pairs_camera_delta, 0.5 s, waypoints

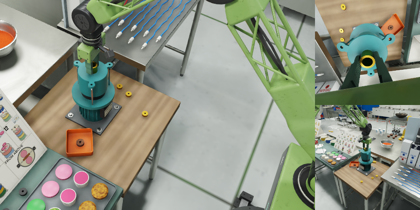R -233 -129 1250, -12 61 78, -37 70 -61, 33. Base. Camera 1190, 12 -61 -78

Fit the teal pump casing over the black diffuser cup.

position x=-3 y=+16 z=+20 grip=-33 | base forward=+0 left=+0 turn_left=+0.0
